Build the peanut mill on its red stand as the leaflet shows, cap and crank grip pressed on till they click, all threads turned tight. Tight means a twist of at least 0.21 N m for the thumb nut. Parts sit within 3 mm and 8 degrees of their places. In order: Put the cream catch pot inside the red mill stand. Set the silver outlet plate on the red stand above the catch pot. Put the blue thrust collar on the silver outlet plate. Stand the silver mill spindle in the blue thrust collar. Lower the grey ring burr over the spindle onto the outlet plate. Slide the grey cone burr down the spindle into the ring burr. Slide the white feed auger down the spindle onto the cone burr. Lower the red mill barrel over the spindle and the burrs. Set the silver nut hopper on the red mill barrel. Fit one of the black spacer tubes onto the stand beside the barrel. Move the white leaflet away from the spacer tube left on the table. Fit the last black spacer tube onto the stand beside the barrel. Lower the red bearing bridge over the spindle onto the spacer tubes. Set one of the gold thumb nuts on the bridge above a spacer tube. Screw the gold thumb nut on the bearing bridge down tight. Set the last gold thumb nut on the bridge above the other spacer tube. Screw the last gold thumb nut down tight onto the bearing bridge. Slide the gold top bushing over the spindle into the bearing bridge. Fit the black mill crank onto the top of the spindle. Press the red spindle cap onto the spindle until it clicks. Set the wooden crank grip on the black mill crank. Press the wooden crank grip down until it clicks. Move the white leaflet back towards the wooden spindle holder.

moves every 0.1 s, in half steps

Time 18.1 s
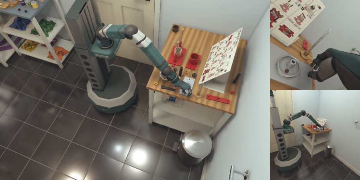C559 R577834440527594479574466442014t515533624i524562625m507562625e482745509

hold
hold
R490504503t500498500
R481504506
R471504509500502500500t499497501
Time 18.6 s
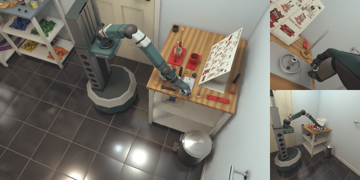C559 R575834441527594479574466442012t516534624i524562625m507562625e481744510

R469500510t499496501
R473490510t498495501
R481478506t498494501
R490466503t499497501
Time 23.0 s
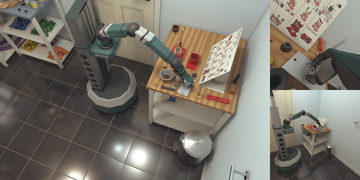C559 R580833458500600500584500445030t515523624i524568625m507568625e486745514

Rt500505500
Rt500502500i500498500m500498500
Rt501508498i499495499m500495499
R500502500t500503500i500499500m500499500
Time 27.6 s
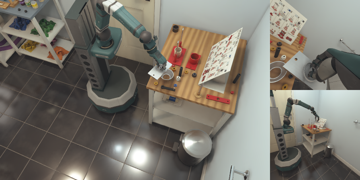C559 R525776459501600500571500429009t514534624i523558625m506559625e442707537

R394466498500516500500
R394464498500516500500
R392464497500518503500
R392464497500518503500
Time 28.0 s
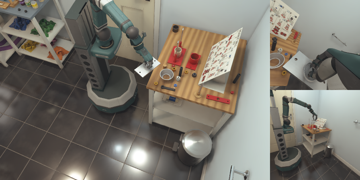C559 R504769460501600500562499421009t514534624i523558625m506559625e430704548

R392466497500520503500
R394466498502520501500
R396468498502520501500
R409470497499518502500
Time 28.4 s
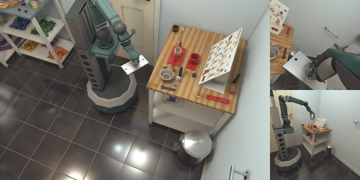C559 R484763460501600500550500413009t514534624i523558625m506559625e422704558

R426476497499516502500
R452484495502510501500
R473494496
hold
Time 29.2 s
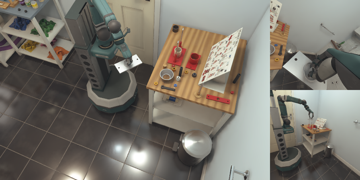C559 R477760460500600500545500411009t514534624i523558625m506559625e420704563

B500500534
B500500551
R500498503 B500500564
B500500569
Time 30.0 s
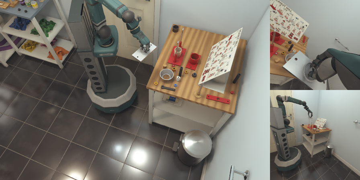C559 R504760486500600500571500429009t514534624i523558625m506559625e418704566

R501498498 B500500518
B506500510
R500498497 B518500516
R502500501 B533501531
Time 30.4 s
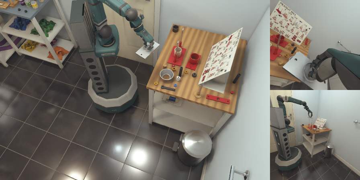C559 R511760491500600500574500433009t514534624i523558625m506559625e421704567

B546502545
R503498502 B556503555
B561503560
B563503561
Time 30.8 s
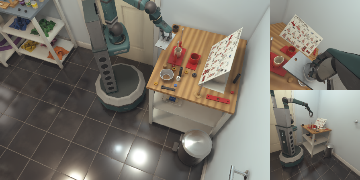C559 R544760511500600500584500445009t514534624i523558625m506559625e440704571

B561503559
B554503553
B543502543
B530501529
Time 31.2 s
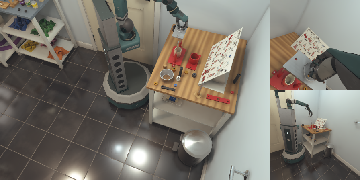C559 R570760533500600500591500458009t514534624i523558625m506559625e460704578

R497498498 B515501514
R497498498
hold
hold
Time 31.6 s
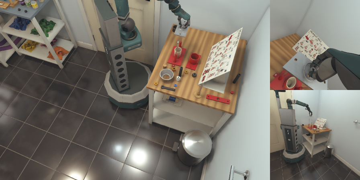C559 R572760535500600500591500459009t514534624i523558625m506559625e464704580

hold
hold
hold
R497512493500502500500i499494498
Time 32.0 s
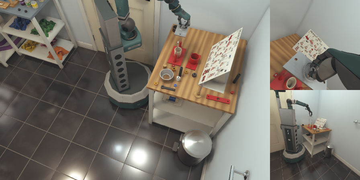C559 R572760535500600500591500459009t514534624i523558625m506559625e464704580

R494524488500504500500
R495532487
R495530489500502500500
R497524493
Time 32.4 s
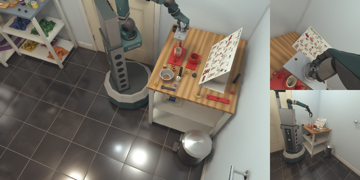C559 R571767533500600500590500457009t514534624i524558625m506559625e464704580

R498514496
R498506499
R500504500
hold
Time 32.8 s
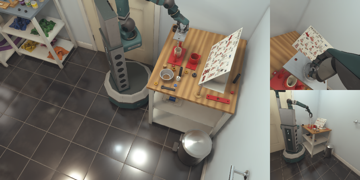C559 R571769533500600500590500457009t514534624i524558625m506559625e464704579

R500500500500500500500
hold
hold
R499508502500500497500
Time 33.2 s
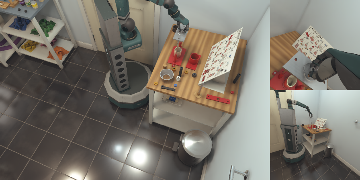C559 R571769533500600500590500457009t514534624i524558625m506559625e465704579

R497518505496500495500
R497520505
R499516502
R501516498500500500500
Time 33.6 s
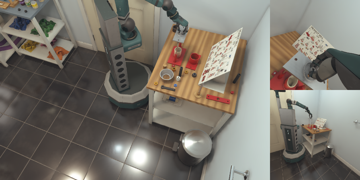C559 R571773533502600499590498457009t514534624i524558625m506559625e464704580

R500516500
R499510502
hold
hold
hold
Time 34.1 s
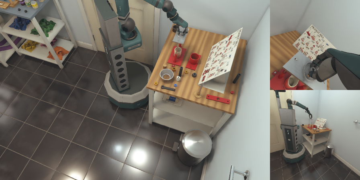C559 R571775533502600499590498457009t514534624i524558625m506559625e464704580

R498518499
R498538499
R500556500500502500500
R500562500501502498500
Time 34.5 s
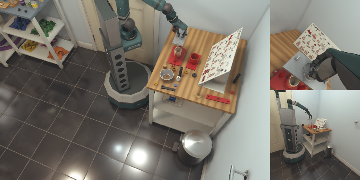C559 R571782533502600499590498457009t514534624i524558625m506559625e466704579

R500566500
R498566499501502498500
R498566499
R500564500503502500500
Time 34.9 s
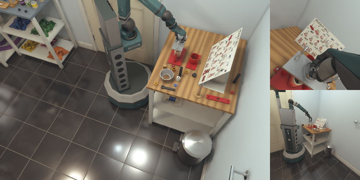C559 R571796533503600500590497456009t514534624i524558625m506559625e471703576

R500560500
R498554499501502498500
R498540499
R500528500
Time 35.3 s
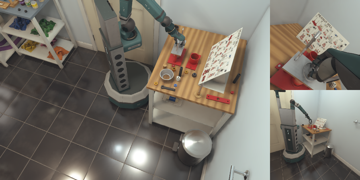C559 R571807533503600501589497454009t514534624i524558625m506559625e477704573

R500514500
hold
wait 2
R500502500t502510497i500496499m500495498
Rt501503499i500499499m500498499
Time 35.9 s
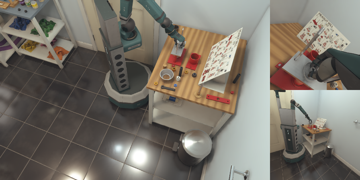C559 R571809533504600501589497455010t514533624i524558625m506559625e479704573

Rt500499500i500501500m500501500
Rt500497500i499503500m500503500
Rt500495500i500505500m500505500
Rt501491500i500511500m500510500
Rt501494500i500509500
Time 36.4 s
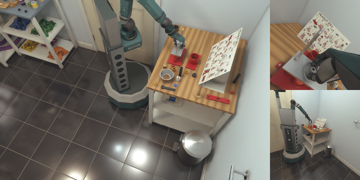C559 R571809533504600501589497455025t514527624i524566625m506566625e479704573

Ri500505500m500505500
hold
hold
R500496500
R500484500
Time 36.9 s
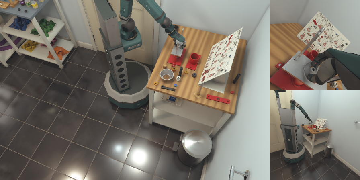C559 R571809533504600501589497455029t514525624i524569625m506569625e479704573

R500472500
R500468500
R500470500
R500480500
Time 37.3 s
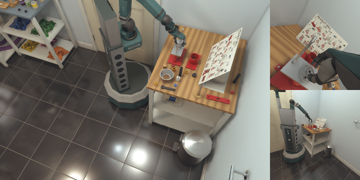C559 R571803533504600501589497455029t514525624i524569625m506569625e475703574

hold
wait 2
Rt501499501i500501501m500499500
Rt501491502i499511502m499492496
Rt500478502i496524502m499481479
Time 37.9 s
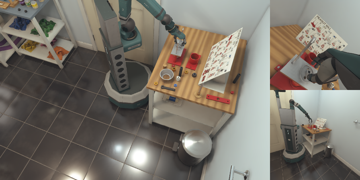C559 R571802533504600501589497455032t515523625i524572627m506567624e474703575

Rt500469499i495529499m499476460
Rt500472497i494525496m500484458
Ri495514496
Ri496506498m501500488
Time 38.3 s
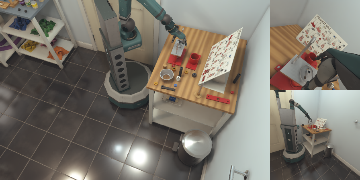C559 R571802533504600501589497455068t515491624i517604625m506544579e474703575

hold
Rm500500498
R500486500
R500464497
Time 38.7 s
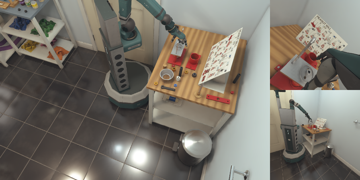C559 R571802533503600501589497455071t515488623i515605624m506544575e474703575

R497438490500502500500
R496416482499504502500
R489408467499506502500t500515501i500484501
R481412447496510502500t500517499i500484500
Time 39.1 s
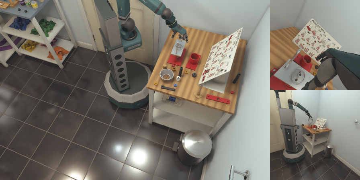C559 R570786530503600500588497452066t515491624i515601625m506544575e467704578

R474430425495512504500t500515497i500486496
R470454408494514505500t500510491i500487483
R466476395494516505500t501511484i501488484
R464490391494516505500t501510486i501490488
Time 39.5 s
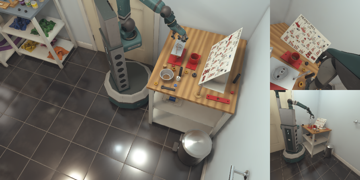C559 R565776516501600497584498445038t515509618i515581615m506544575e468704579

R461500389494516505500t501510491i501497496
R461508389492516504500t500504497i501496499
R459516388492514504500t500504499i500497500
R461524389493512507500t500501500i500498500m500500499
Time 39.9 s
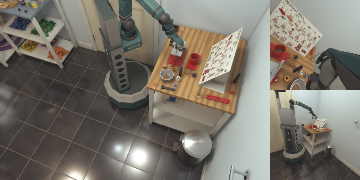C559 R557776492496600493576498435024t516519607i517573607m506544575e475704573

R461530392493510507500t500502500m501500500
R461536392493510507500i500498500m500500499
R462540395494510505500i500500501m500500501
R462544397495508507500t500502499i500497499m500500499
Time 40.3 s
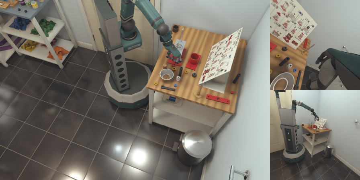C559 R550782471491599489572499430022t516521607i517572608m506544574e482705562

R463546400494506508500t501500500i500501500m500500501
R465546404494504508500
R469542416494504505500t500499500
R474534433495504504500
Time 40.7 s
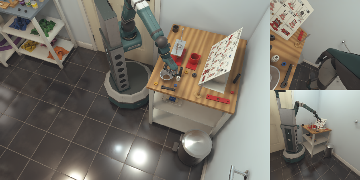C559 R544791452486598487569501428022t517522606i517572607m506544575e487709549

R481522457
R489512480
hold
hold
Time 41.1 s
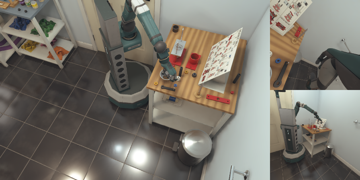C559 R541794446485598486568500427022t517521606i517573608m506544575e488711545

R500500500
hold
B500500503
B500500513
B500500528
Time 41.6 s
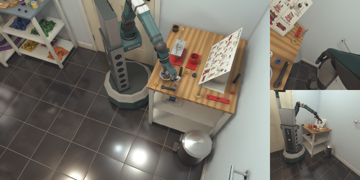C559 R543794447485598486569500428022t517521606i517573608m506544575e489710546

R502500501 B500500543
B500500555
R502500501 B500500565
B500500572
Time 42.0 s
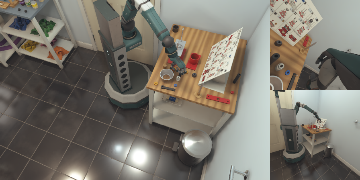C559 R560794461487598484579500439022t517521606i517573608m506544575e492711551

B499500577
B499500578
B499500576
B499500571
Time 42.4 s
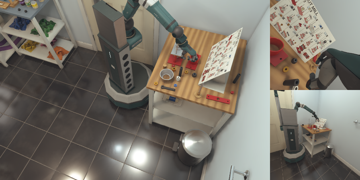C559 R582794486491598481591500458022t517521606i517573608m506544575e496711558

B499500563
B499500553
B499500539
R500500500 B499500524
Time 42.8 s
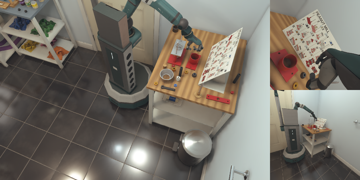C559 R593794506494598480596500472022t517521606i517573608m506544575e497711564

B498500511
R500500497 B493500504
B484500505
B473500512
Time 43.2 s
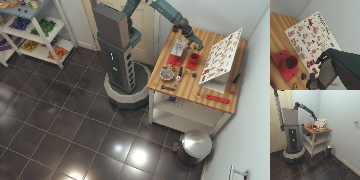C559 R592794505494598480596500473022t517521606i517573608m506544575e496711562

B462500520
R499498502 B453499526
B446498530
B439497532
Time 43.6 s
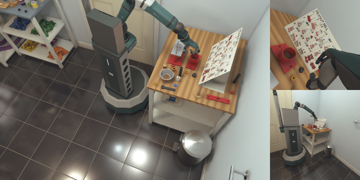C559 R584794496495598480597500477022t517521606i517573608m506544575e485710549

B433497531
B430497530
B428496530
B428496530
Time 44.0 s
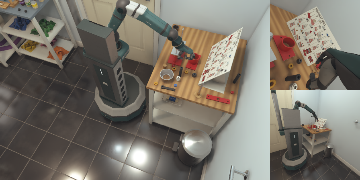C559 R574794483497598479599500485022t517521606i517573608m506544575e471710528

B430496527
B434497523
B439497520
B445497517
